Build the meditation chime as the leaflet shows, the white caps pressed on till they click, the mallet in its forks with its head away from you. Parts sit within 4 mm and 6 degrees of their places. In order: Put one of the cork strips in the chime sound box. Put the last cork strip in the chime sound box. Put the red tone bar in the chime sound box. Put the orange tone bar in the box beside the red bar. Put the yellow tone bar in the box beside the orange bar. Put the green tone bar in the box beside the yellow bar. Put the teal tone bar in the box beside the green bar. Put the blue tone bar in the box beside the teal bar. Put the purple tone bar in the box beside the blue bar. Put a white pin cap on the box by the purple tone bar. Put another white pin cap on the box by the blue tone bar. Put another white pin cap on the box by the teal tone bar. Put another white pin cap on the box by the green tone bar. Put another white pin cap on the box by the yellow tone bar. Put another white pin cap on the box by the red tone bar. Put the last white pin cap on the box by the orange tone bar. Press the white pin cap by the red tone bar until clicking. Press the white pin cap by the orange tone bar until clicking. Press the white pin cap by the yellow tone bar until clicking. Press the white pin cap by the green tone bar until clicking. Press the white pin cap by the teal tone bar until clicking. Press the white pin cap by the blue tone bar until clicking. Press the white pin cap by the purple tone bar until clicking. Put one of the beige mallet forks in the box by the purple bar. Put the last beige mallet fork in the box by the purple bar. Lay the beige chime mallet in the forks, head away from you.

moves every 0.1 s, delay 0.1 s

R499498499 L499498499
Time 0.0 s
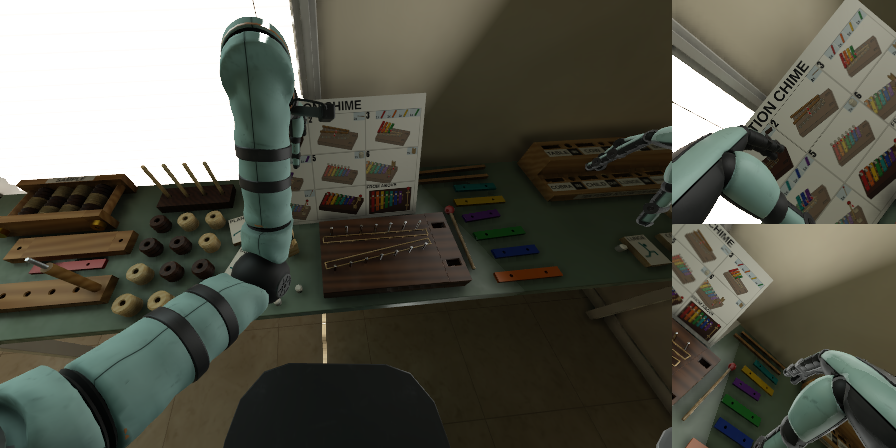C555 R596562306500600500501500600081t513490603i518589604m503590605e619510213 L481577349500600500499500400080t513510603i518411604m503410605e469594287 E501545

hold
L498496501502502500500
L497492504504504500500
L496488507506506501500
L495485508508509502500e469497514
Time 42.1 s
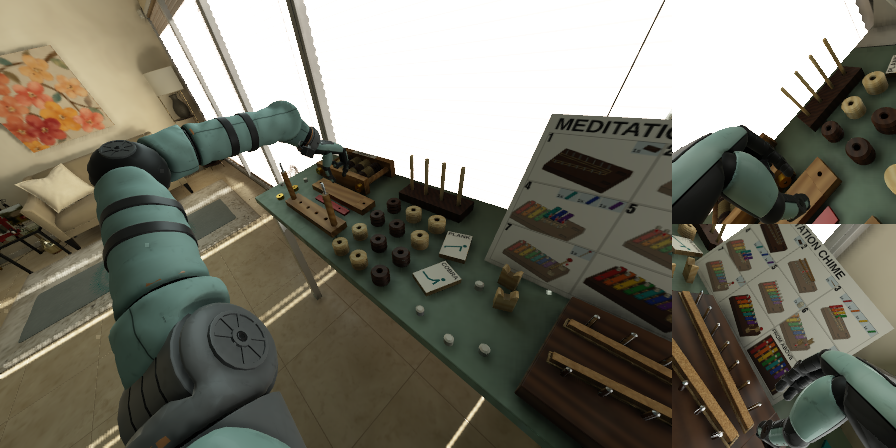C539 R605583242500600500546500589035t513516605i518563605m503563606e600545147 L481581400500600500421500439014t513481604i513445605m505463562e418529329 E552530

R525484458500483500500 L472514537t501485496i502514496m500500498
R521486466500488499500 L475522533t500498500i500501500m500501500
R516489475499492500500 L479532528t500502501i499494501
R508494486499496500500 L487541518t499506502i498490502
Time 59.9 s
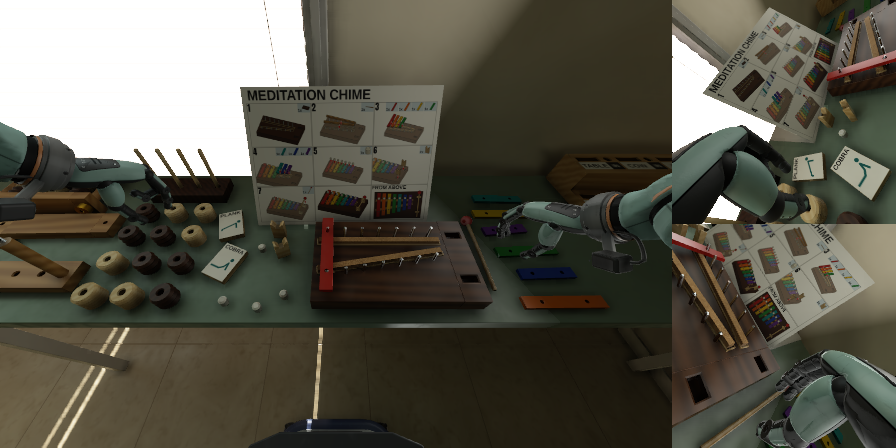C550 R580589311501600500464500593035t513516605i518563605m503563606e631527230 L425575318500600500442500418017t512481605i512440606m505463562e371531237 E500534

B476471500
B470464500
B470465500
R501499499 B476471500
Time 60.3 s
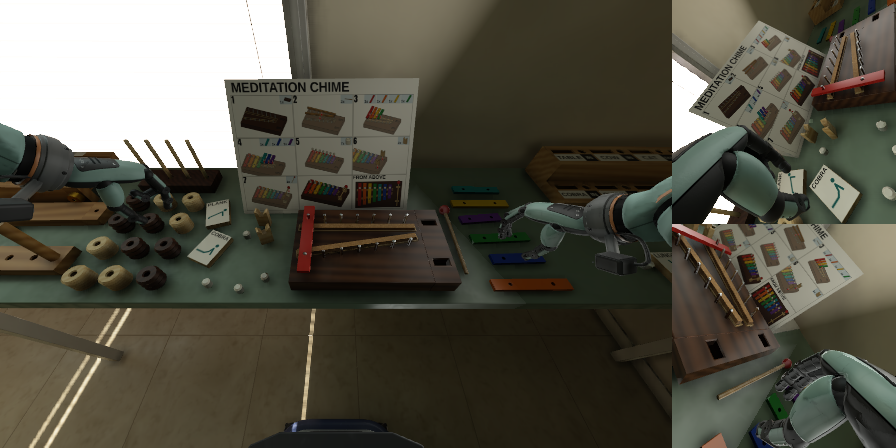C550 R580589312500600500464500593035t513516605i518563605m503563606e629527232 L425573318499600501442500418017t512481605i512440606m505463562e369531239 E500534

B485482500
hold
hold
hold
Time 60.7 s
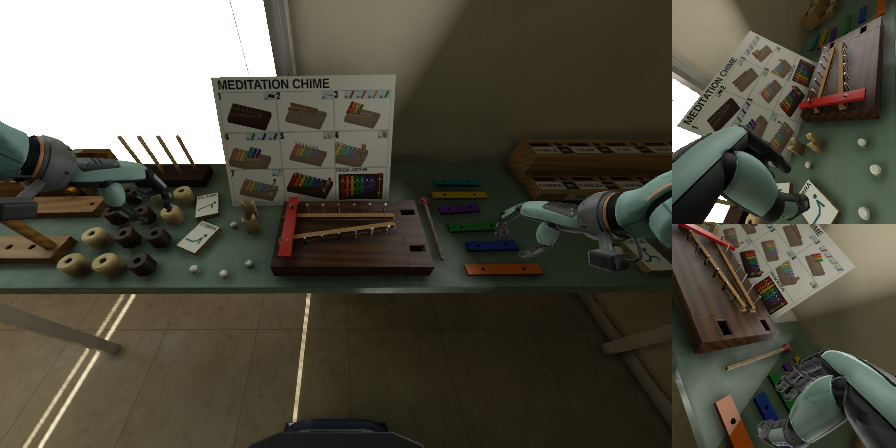C550 R579589312500600500464500593035t513516605i518563605m503563606e630528232 L424575319500600500442500418017t512481605i512440606m505463562e369532239 E500534

hold
hold
hold
hold
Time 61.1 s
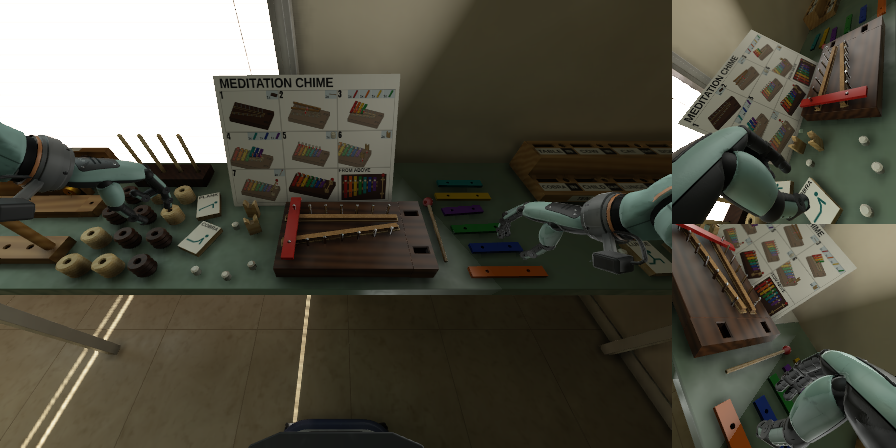C550 R580589312500600500464500593035t513516605i518563605m503563606e630527232 L425574318500600500442500418017t512481605i512440606m505463562e369532239 E500534

hold
hold
hold
R510505498500506500500
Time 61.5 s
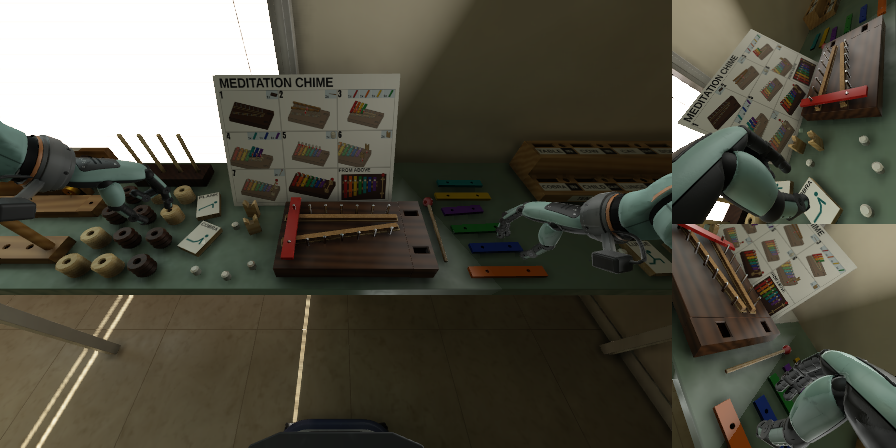C550 R580589312500600500464500593035t513516605i518563605m503563606e630527231 L425574318500600500442500418017t512481605i512440606m505463562e370532238 E500534

R519513498500512500500
R521517498500515500500
R519519498500517500500
R515522499501517500500
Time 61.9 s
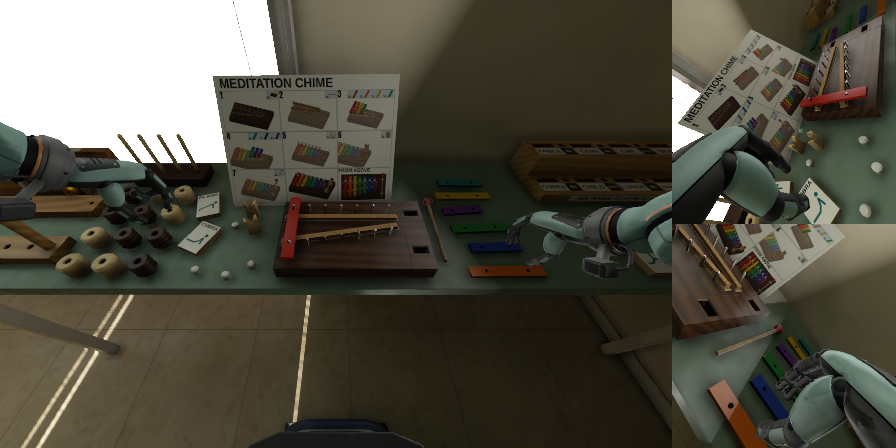C550 R589598312500600500488500599035t513516605i518563605m503563606e630526230 L425574318500600500442500418017t512481605i512440606m505463562e370532238 E500534

R510524499501515500500
R506525498500509500500
R502522499
R500513499
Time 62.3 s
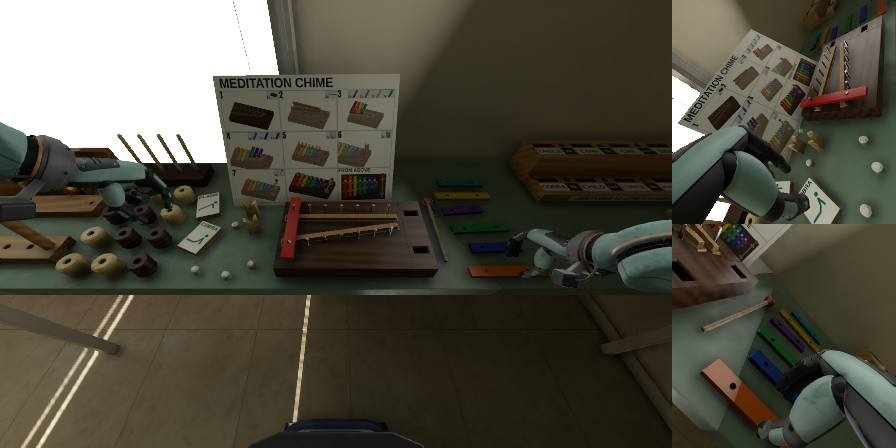C550 R591608311499600500499500600035t513516605i518563605m503563606e631532233 L425574318500600500442500418017t512481605i512440606m505463562e370532238 E500534

hold
hold
hold
R501505500500500499500
R501511501
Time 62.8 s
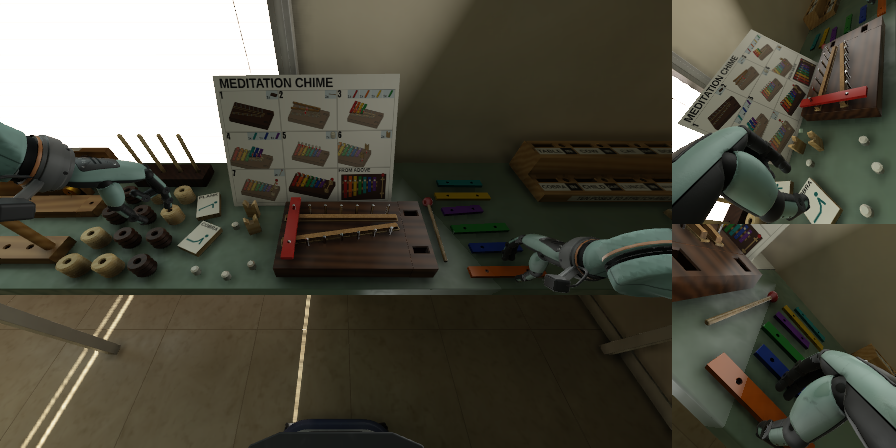C550 R591610311500600500499500600035t513516605i518563605m503563606e632534234 L425574318500600500442500418017t512481605i512440606m505463562e370532239 E500534

R501511501
R501507500
R500503499
hold
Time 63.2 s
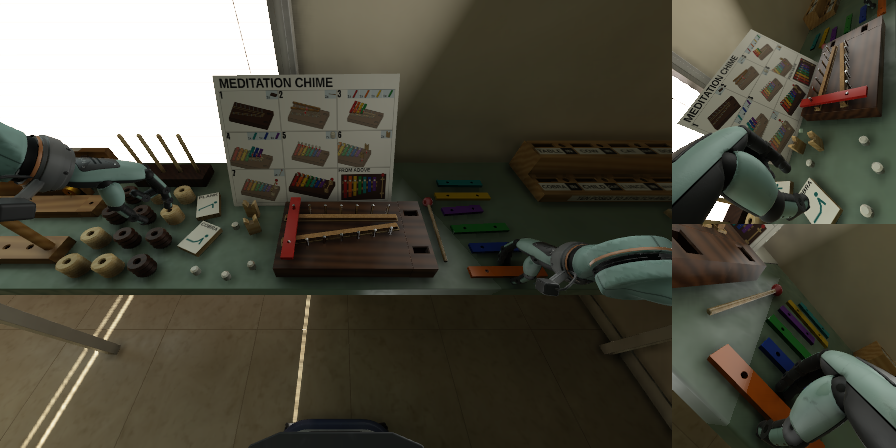C550 R591614312500600500499500600035t513516605i518563605m503563605e632537235 L425574318500600500442500418017t512481605i512440606m505463562e370532238 E500534

hold
Rm501500500
Rt500503500i500498500m501497500
Rt500506500i500495500m500495500
hold
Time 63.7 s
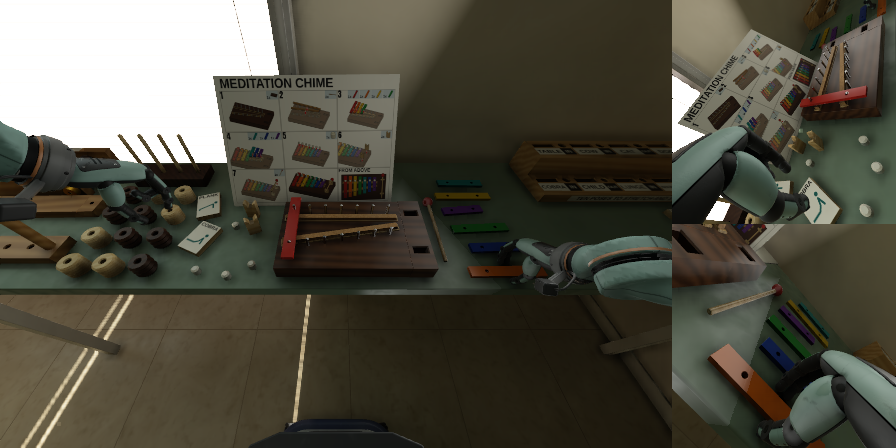C550 R591614312500600500499500600032t512516605i518562605m504561605e632537236 L425574318500600500442500418017t512481605i512440606m505463562e370532239 E500534

Ri500495500m500495500
Rt501506500i500495500m500495500
Rt501507500i500495500m500495500
Ri500495500m500495500
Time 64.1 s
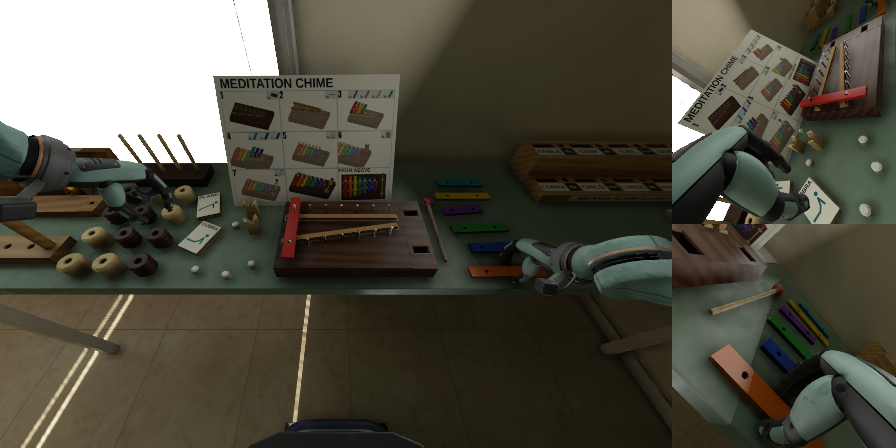C550 R591614312500600499499501600025t512518605i518555605m503555605e632537236 L425574318500600500442500418017t512481605i512440606m505463562e370532239 E500534

Rt501509499i500495500m500495500
Rt501504499i500495500m500494500
Rt501507498i500498499m500499499
R500501499t501512497i500497498m500498498
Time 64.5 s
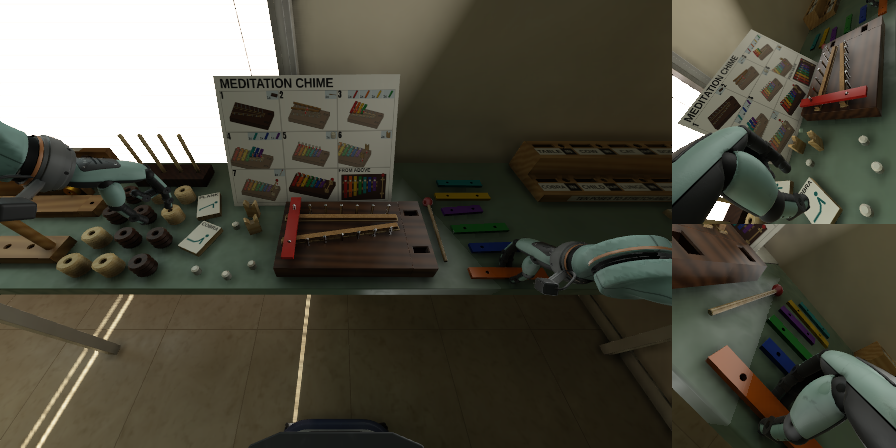C550 R591614312500600500499500600021t512518605i518552606m503552606e632537236 L425574318500600500442500418017t512481605i512440606m505463562e370532239 E500534

Rt501516496i500495498
Rm500497499
hold
hold
R501484500i499494498
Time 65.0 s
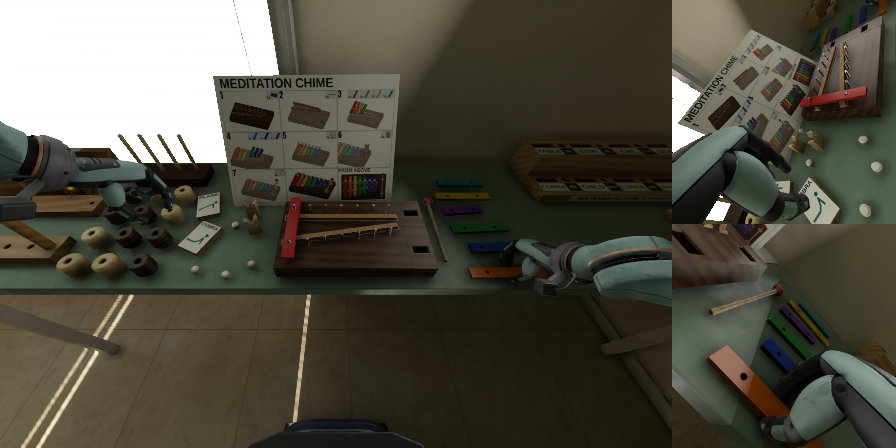C550 R591614312500600500499500600020t512520605i518552605m503553605e632537236 L425574318500600500442500418017t512481605i512440606m505463562e370532239 E500534

R500467499500499500500
R496460498501493500500
R492460498501487500500
R486465499500483500500
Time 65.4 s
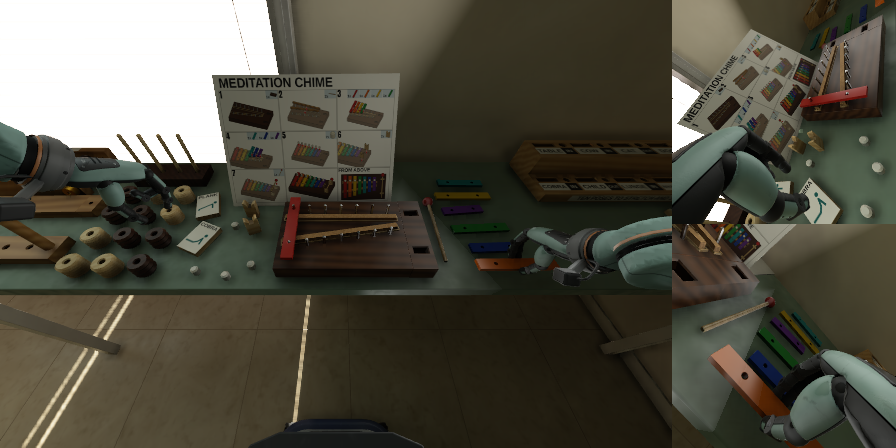C550 R590601312501600500492500600019t512521604i517553605m503553606e630527230 L425574318500600500442500418017t512481605i512440606m505463562e370531238 E500534

R480473499500481500500
R474481499500481500500
R470486499500481500500t501512498i500493498m501495498
R468491498500481500500
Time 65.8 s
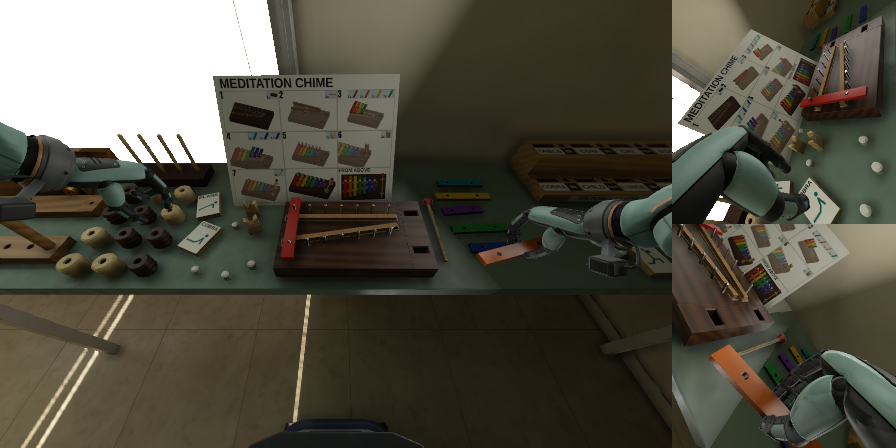C550 R580590312501600500464500593019t512521604i517553605m503553606e630528232 L425574318500600500442500418017t512481605i512440606m505463562e370532239 E500534

R467494497500481501500
R466496498500481501500
R467497498500482500500
R467496498500482500500
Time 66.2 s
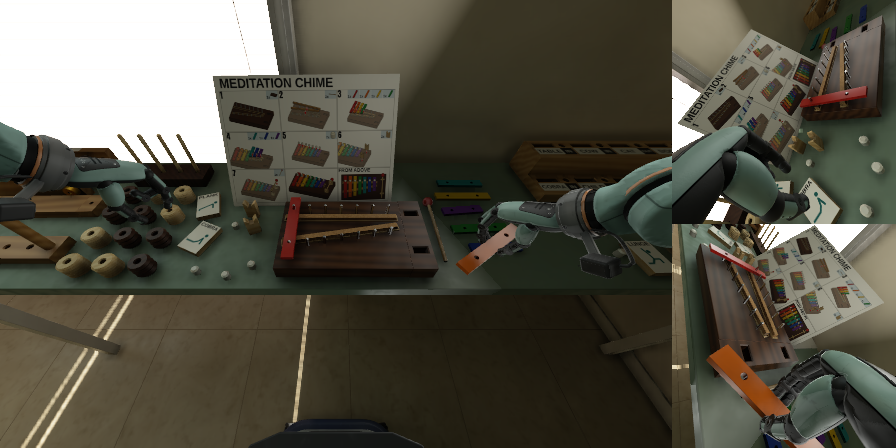C550 R565588311501600501439500579019t512521605i518553605m504553606e631538242 L425574318500600500442500418017t512481605i512440606m505463562e370532238 E500534

R467496498499481501500e494520530
R467496499500481501500e490519532
R466496499500481500500
R467497501500481500500
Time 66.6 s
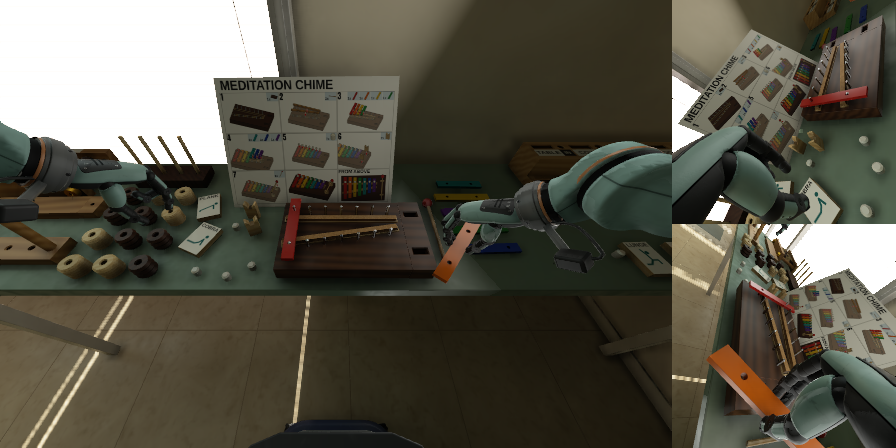C550 R551588311500600500419500558019t512521605i518553605m504553606e627548256 L425575318500600500442500418017t512481605i512440606m505463562e370532239 E500534

R467496503500482501500
R467496504500482501500
R468496505500481500500
R468496507500481500500
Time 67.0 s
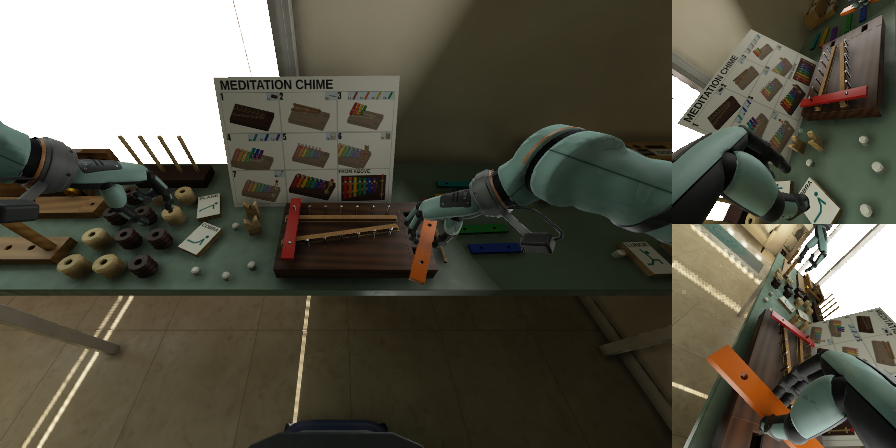C550 R536587313500600500405500532019t512521605i518553605m504553606e618554271 L425575318500600500442500418017t512481605i512440606m505463562e370532238 E500534

R468496509501482501500
R466496512501483501500
R463496514500485500500
R457495517500491500500
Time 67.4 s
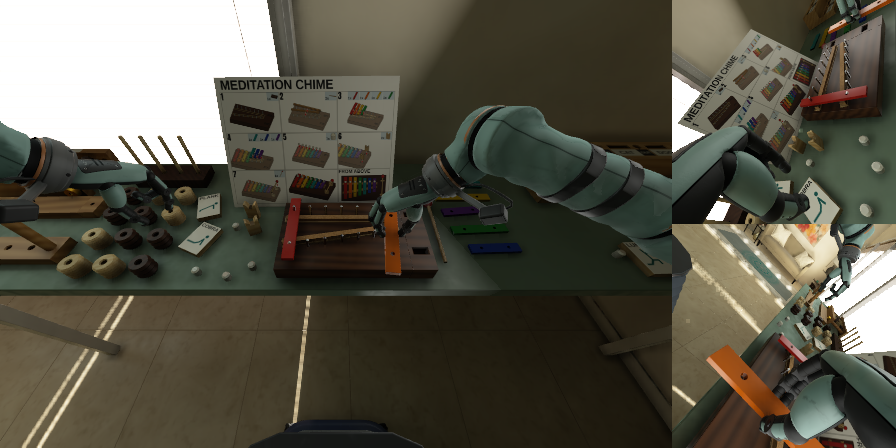C550 R520586318500600500400500505019t512521605i518553605m504553606e602558285 L425575318500600500442500418017t512481605i512440606m505463562e370532238 E500534

R453495520
R451495521
R451497520
R453504520
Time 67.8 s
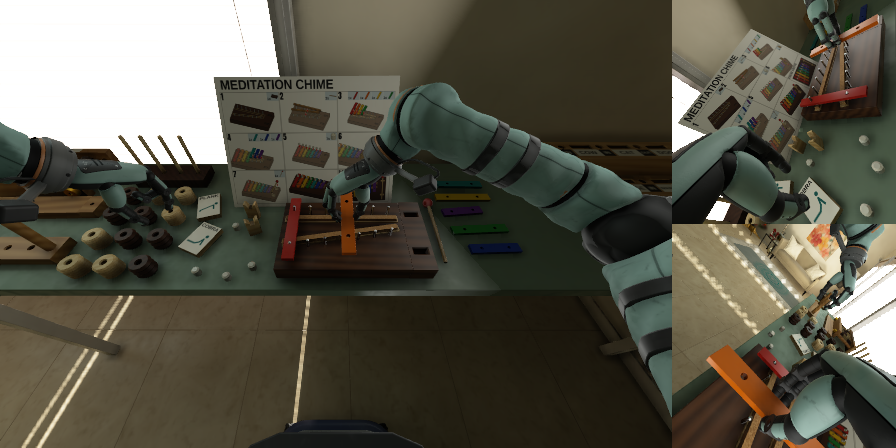C550 R499585327501600499400501499019t512521605i518553605m504553606e581557296 L425575318500600500442500418017t512481605i512440606m505463562e370532238 E500534

R459511518
R476519511
R493523504
R501514500
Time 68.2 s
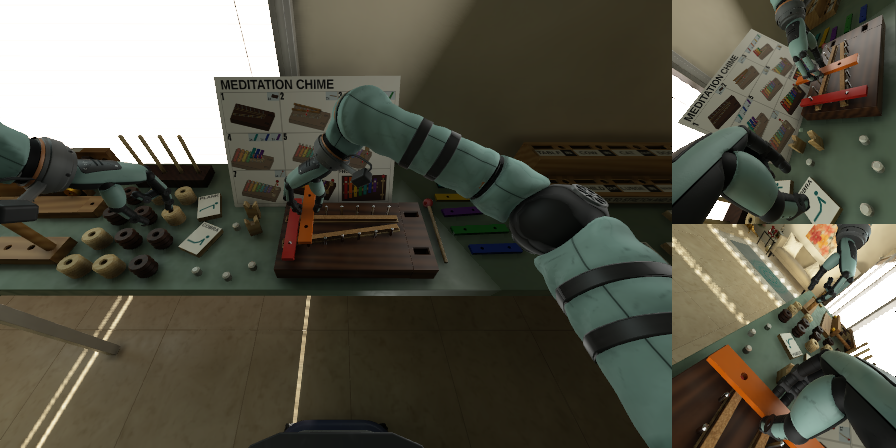C550 R485592334501600499400501499019t512521605i518553605m504553606e569561298 L425575318500600500442500418017t512481605i512440606m505463562e370532238 E500534

R502503499
R501499499
hold
R501498499501500500500
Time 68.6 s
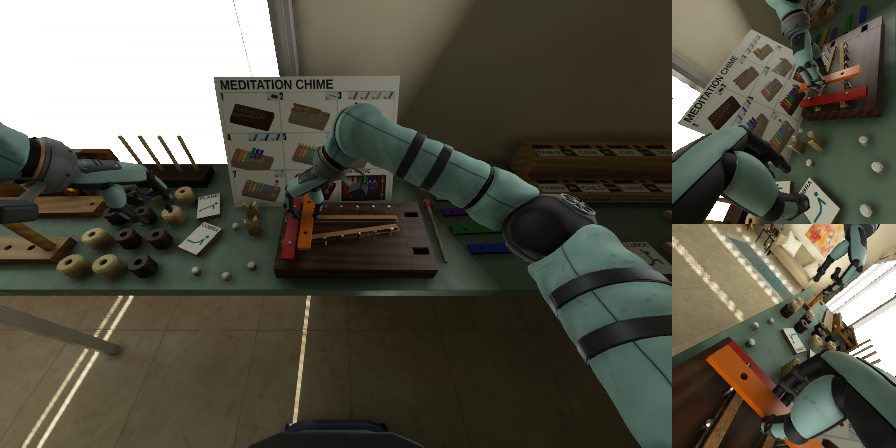C550 R484594334500600500400500500019t512521605i518553605m504553606e568562298 L425575318500600500442500418017t512481605i512440606m505463562e370532238 E500534

R502499500502500500500
R502501500t502512497
R502502500501500500500
R501503499
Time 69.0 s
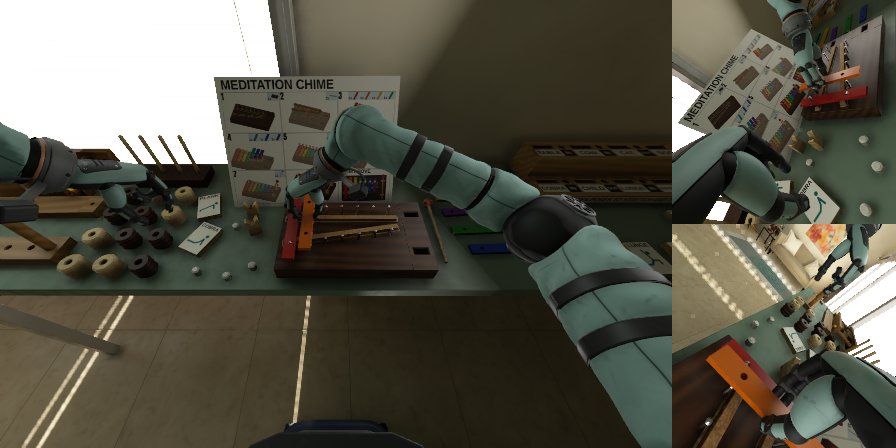C550 R485595334500600501400500500019t513521605i518553605m504553606e569563298 L425575318500600500442500418017t512481605i512440606m505463562e370532238 E500534

R501504499
R501504499
R501503499
R501503499
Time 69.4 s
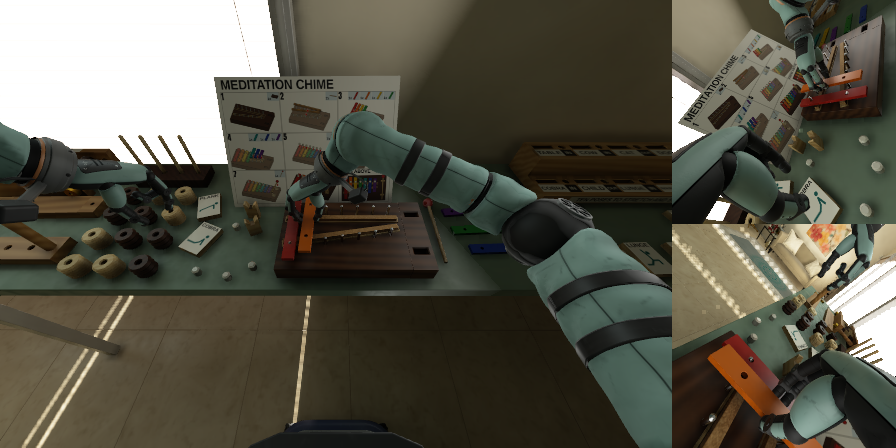C550 R485598334500600502400500500019t513521605i518553605m504553606e569564297 L425575318500600500442500418017t512481605i512440606m505463562e370532238 E500534

R501504499
R501504499
R501503498
R501503498
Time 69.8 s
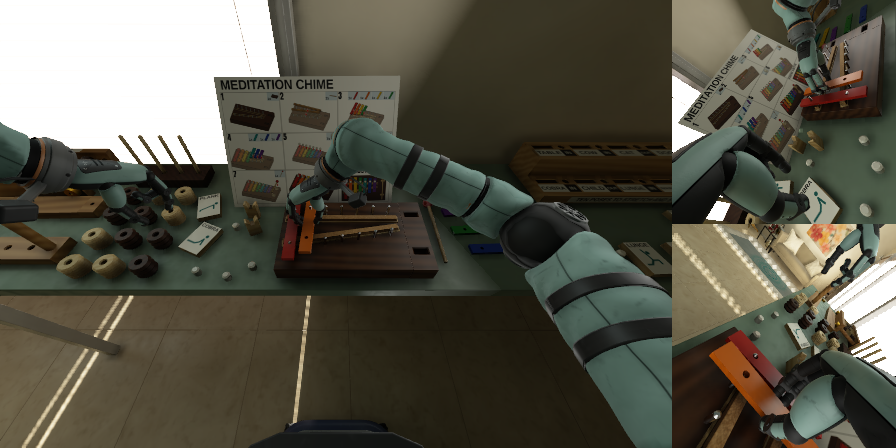C550 R485600334500600502400500500019t513521605i518553605m504553606e569566297 L425575318500600500442500418017t512481605i512440606m505463562e370532238 E500534

R501501499
hold
hold
hold
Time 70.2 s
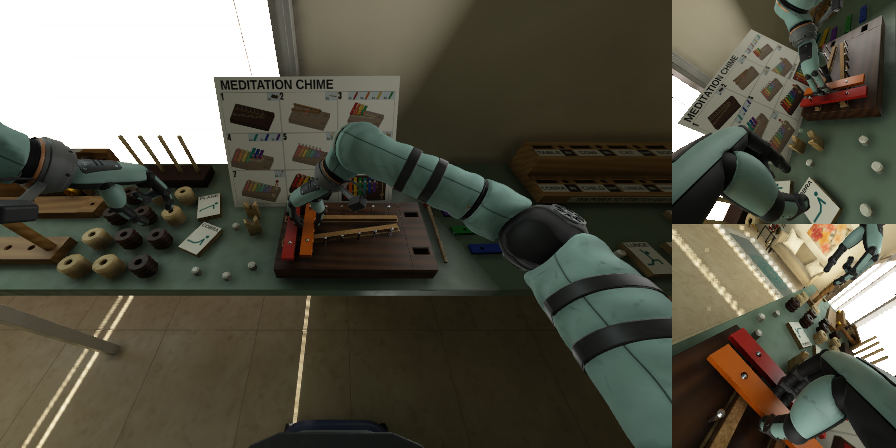C550 R485601334500600502400500500019t513521605i518553605m504553605e569566297 L425575318500600500442500418017t512481605i512440606m505463562e370532238 E500534

hold
R501499499
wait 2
R502499499t500506499i500497499m500497499
Rt500501500i500499500m500500501
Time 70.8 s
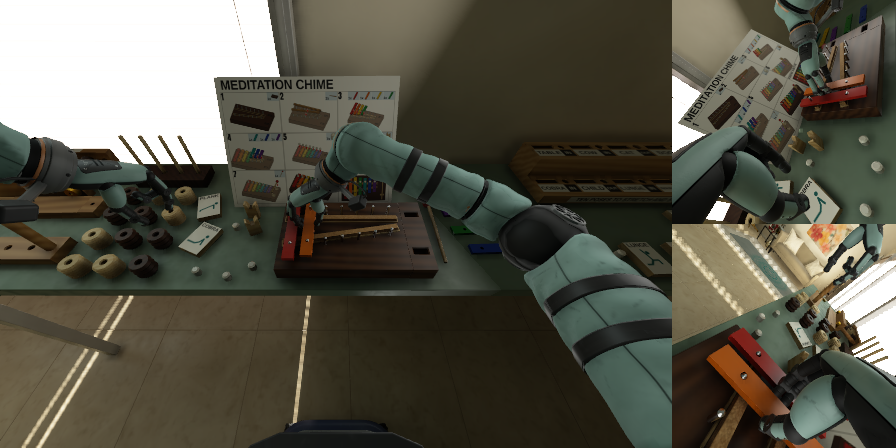C550 R485601335500600502400500500020t513521605i518553605m504553605e569566297 L425575318500600500442500418017t512481605i512440606m505463562e370532238 E500534

R502499499t500499500i500501500m500501500
Rt500498500i500502500m500502500
R502499499t500498500i500502500m500503500
R503498499500501500500t500497500i500503500m500504500
R502495499t500496500i500507500m500509500
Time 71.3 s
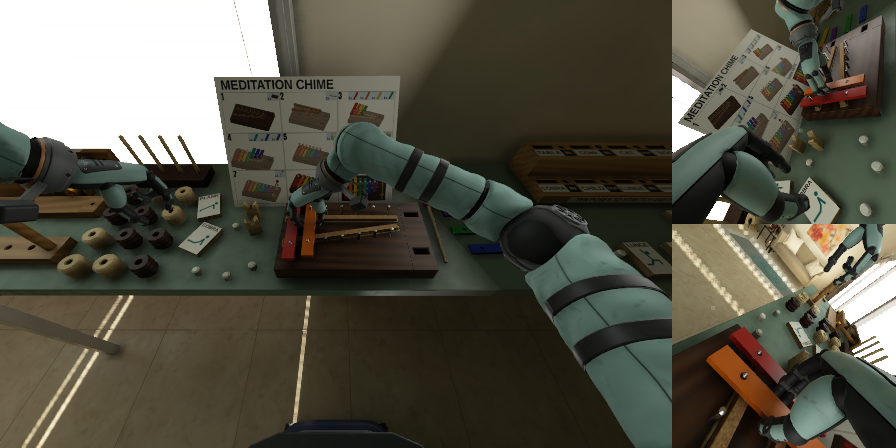C550 R485601335500600502400500500024t513518605i518556606m504555606e570566297 L425575318500600500442500418017t512481605i512440606m505463562e370532238 E500534

R501492499t500498499i500507499m500508499
R501488498500499500500i500504499
R503484499i500501500m500501500
R510480502500501500500t500501500m500499500
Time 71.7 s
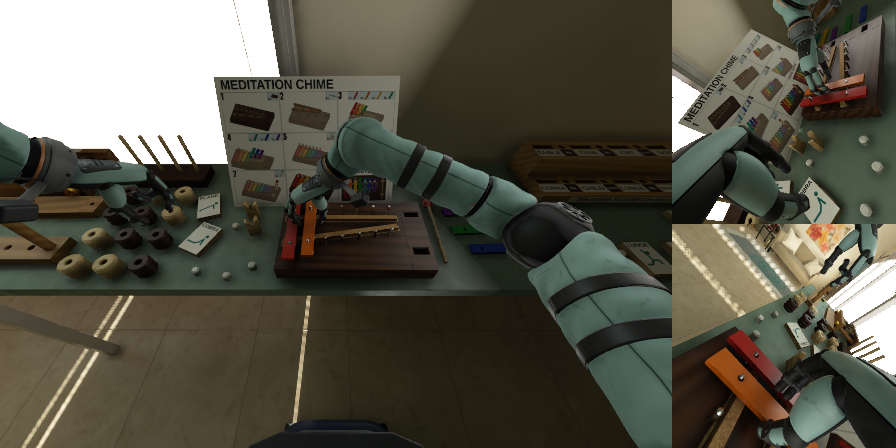C550 R486597335500600502400500500034t513516604i518562605m504564605e570564297 L425575318500600500442500418017t512481605i512440606m505463562e370532238 E500534

R520479505500504500500
R533483510500510501500
R542489513500516501500
R545494514500518500500
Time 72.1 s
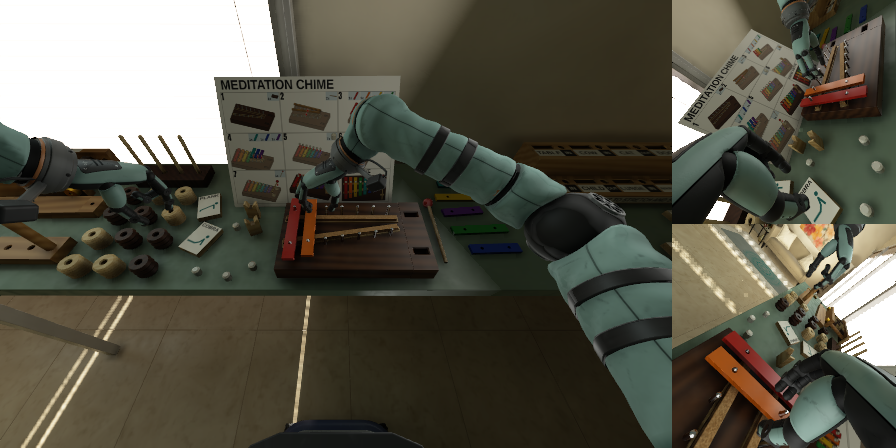C550 R497590338500600502401499511033t513517605i518562605m504562605e581560295 L425575318500600500442500418017t512481605i512440606m505463562e370532238 E500534

R546495514500519500500
R545495514500519500500
R544495514499518500500
R544495514499518500500
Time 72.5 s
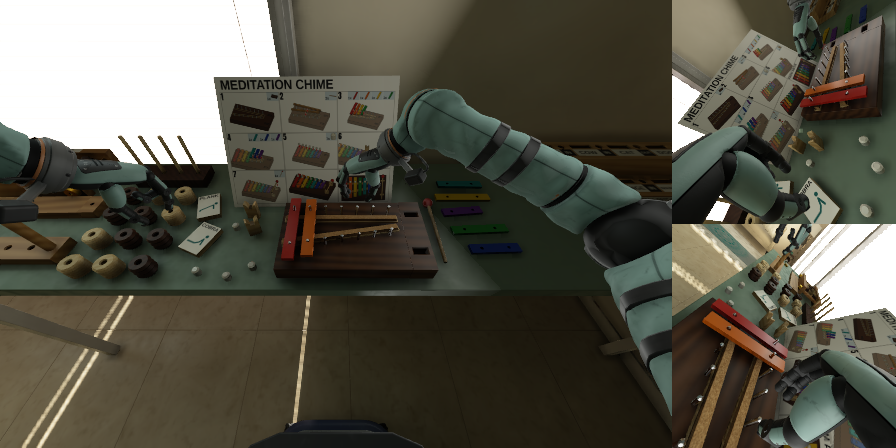C550 R516589345500600502408499539032t513517605i518562605m504562605e595558290 L425575318500600500442500418017t512481605i512440606m505463562e370532238 E500534

R545496514500519500500
R545496514500519500500
R544495514500518500500
R545495514500518499500
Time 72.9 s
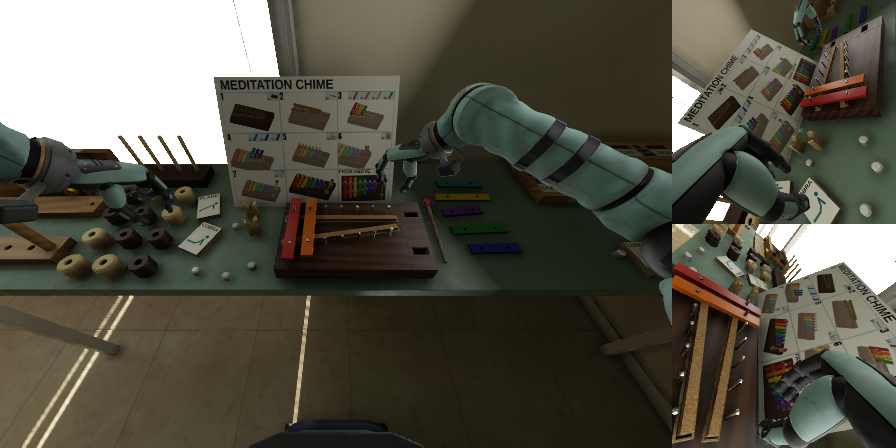C550 R536587352500600501423499564032t513517605i518562605m504562605e605555283 L425575318500600500442500418017t512481605i512440606m505463562e370532238 E500534

R545495514500519499500
R544495514500519500500
R543495514500518500500
R544496514500518500500
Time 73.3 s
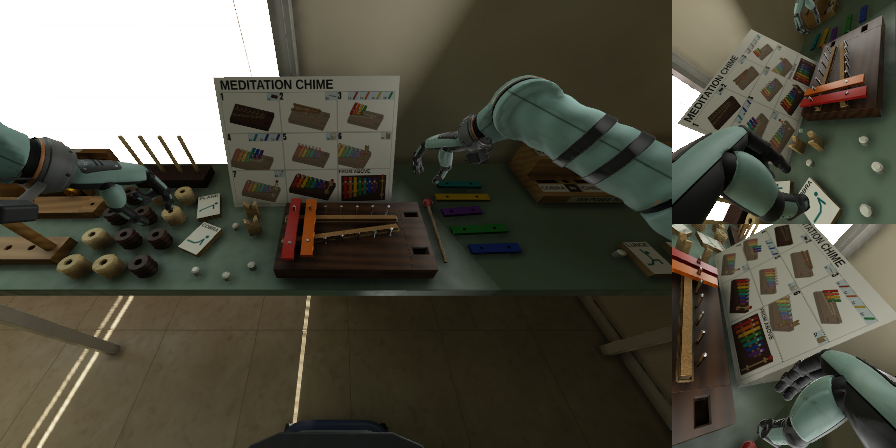C550 R556586358500600500445500583032t513517605i518562605m504562605e611552279 L425575318500600500442500418017t512481605i512440606m505463562e370532238 E500534

R544496514500519500500
R544498514500519499500
R543503513500519500500
R538514512501519500500
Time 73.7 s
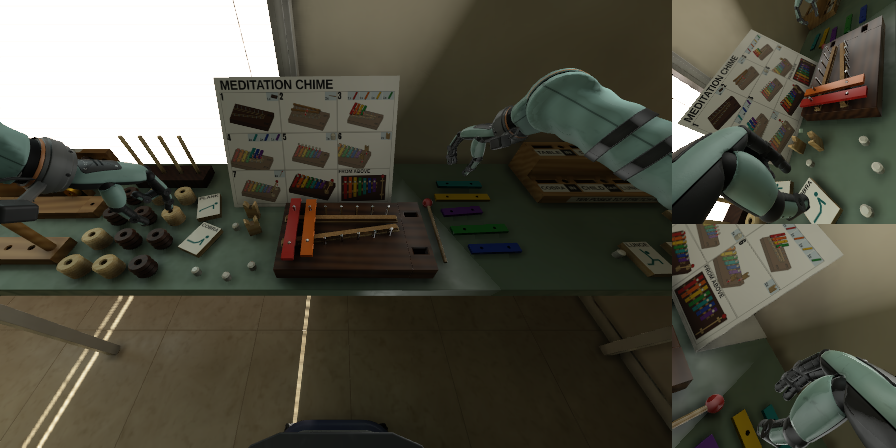C550 R576585365500600500471500596032t513517605i518562605m504562605e613551276 L425575318500600500442500418017t512481605i512440606m505463562e370532238 E500534

R531526510500518499500
R520537506500515499500
R509543502501513500500
R502539499e498515502
